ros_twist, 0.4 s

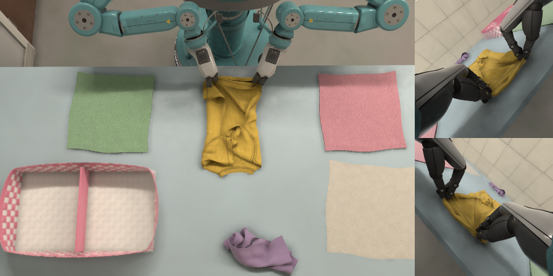R 394 -56 810, 11 15 -98, 95 26 15, 0, tips 13 42 125, 21 49 125, 2 48 124. L 391 83 810, 11 -16 -98, -96 25 -15, 0, tips 16 -44 125, 23 -55 127, 5 -39 121. Base. Camera 880 -64 2042, -23 -1 -97, -1 100 0

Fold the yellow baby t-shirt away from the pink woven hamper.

right_twist: {linear: {x: -0.008, y: 0.040, z: 0.018}, angular: {x: 0.03, y: -0.06, z: 0.03}}
right_gripper: {position: 0.000}
right_thumb: {thumb_x: 0.000, thumb_y: 0.000, thumb_z: 0.000}
right_index: {index_x: 0.000, index_y: 0.000, index_z: 0.000}
right_middle: {middle_x: 0.000, middle_y: 0.000, middle_z: 0.000}
left_twist: {linear: {x: -0.011, y: 0.039, z: 0.018}, angular: {x: -0.02, y: -0.07, z: 0.02}}
left_gripper: {position: 0.000}
left_thumb: {thumb_x: 0.000, thumb_y: 0.000, thumb_z: 0.000}
left_index: {index_x: 0.000, index_y: 0.000, index_z: 0.000}
left_middle: {middle_x: 0.000, middle_y: 0.000, middle_z: 0.000}
cmd_vel: {linear: {x: 0.000, y: 0.000}, angular: {z: 0.000}}
